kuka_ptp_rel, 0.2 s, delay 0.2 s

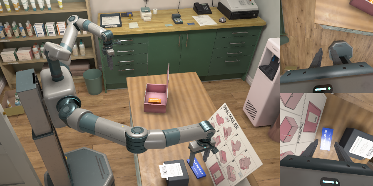R joints 110 58 -120 57 -74 84 -90, 652 -640 71, 0 0 -100, -100 6 0, 73. L joints 133 56 -114 127 115 -87 67, 445 286 189, 0 0 -100, 3 -100 0, 34. Torso joints 632. Base. Camera 73 -1229 1192, 29 72 -63, 92 -38 -1

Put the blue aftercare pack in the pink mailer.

R: PTP_REL {A1 -1.08, A2 0.07, A3 0.22, A4 0.20, A5 -0.12, A6 -0.96, A7 0.17}
